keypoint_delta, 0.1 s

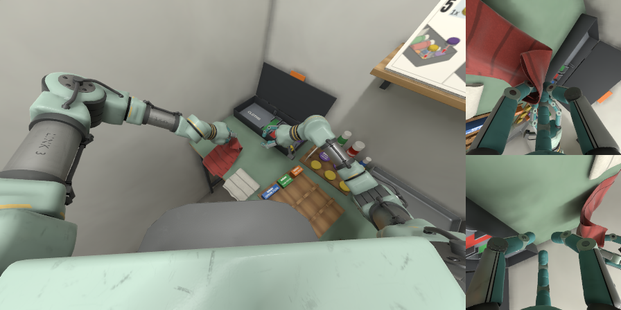R 154 588 472, -55 75 37, -80 -59 0, 32, tips 0 -24 146, 20 12 146, -21 12 147. L -3 560 479, 52 70 49, -33 -36 87, 0, tips 0 6 147, 8 -7 148, -5 -3 147. Base. Head -3 56. Camera 1493, 0 83 55, 100 0 0

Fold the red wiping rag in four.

R500500500503502500496497500t500500500i500500500m500500500 L500504500487485535514514466t500472480i465522468m532518469 B500500500
